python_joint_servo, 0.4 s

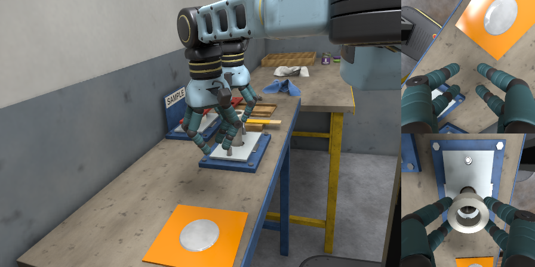R joints 95 5 -96 93 -85 84 93, 391 68 112, 0 0 -100, -100 10 0, 41, tips 19 -29 130, 19 29 131, -19 29 131, -19 -28 130. L joints 123 75 -123 123 -83 85 80, 393 302 134, 0 -1 -100, 82 58 -1, 23, tips 19 20 131, 19 -20 131, -19 -20 131, -19 20 131. Torso joints 692. Base. Camera 235 839 378, 30 -88 -37, -95 -28 -10
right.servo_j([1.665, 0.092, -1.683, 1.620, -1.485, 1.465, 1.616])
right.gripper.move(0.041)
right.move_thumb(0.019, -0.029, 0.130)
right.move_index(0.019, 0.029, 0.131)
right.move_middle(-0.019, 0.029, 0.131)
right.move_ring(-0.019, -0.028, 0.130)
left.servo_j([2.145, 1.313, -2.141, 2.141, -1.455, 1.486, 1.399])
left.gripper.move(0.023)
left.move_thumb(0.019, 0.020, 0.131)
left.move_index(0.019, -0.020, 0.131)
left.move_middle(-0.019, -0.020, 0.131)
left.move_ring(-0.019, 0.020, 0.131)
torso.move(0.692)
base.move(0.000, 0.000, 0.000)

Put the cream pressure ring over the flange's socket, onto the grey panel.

right.servo_j([1.650, 0.061, -1.707, 1.587, -1.494, 1.470, 1.613])
right.gripper.move(0.026)
right.move_thumb(0.019, -0.016, 0.128)
right.move_index(0.020, 0.011, 0.126)
right.move_middle(-0.018, 0.011, 0.126)
right.move_ring(-0.018, -0.012, 0.126)
left.gripper.move(0.024)
